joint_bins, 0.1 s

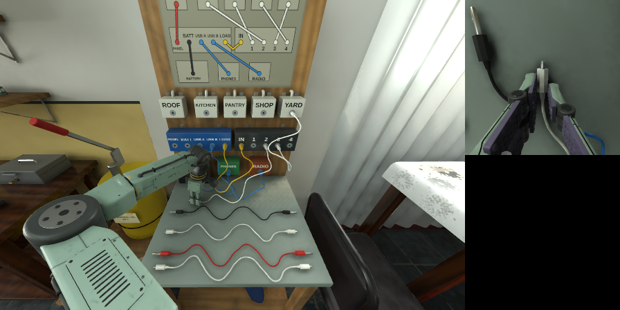R joints -63 100 96 99 -90 -87 -116, 737 166 21, 3 17 -99, 99 -17 0, 13. Torso joints 608. Base. Head 0 33. Camera 245 0 578, 84 0 -54, 0 -100 0

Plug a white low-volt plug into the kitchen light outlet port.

126 129 127 130 127 127 128 0 128 128 128 128 128 128
